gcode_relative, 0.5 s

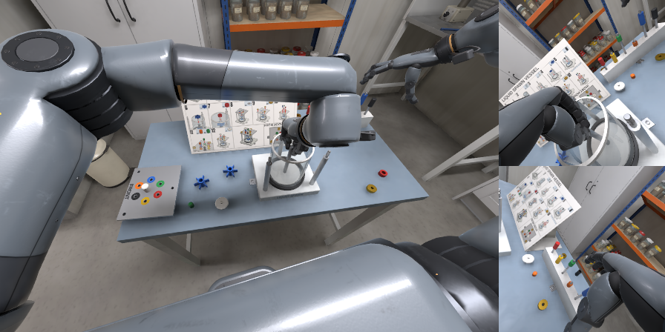R 517 -584 219, 0 1 -100, 91 41 0, 96, tips 17 -31 110, 31 124 111, 6 125 112, -20 124 109. L 412 -228 161, 6 3 -100, -99 11 -6, 2, tips 17 -38 123, 24 -49 122, 6 -62 125, -14 -43 57. Base. Head -15 54. Camera 121 -19 533, 57 -15 -81, -26 -97 0

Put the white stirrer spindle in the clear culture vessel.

T2 G91 G1 X1.8 Y4.8 Z41.5 A-1.3 B2.6 C-2.3 S27.6
T2 M100 (thumb) -0.2 10.4 0.7
T2 M100 (index) 1.8 -18.5 2.8
T2 M100 (middle) 0.0 -8.5 0.0
T2 M100 (ring) 0.1 2.1 7.8
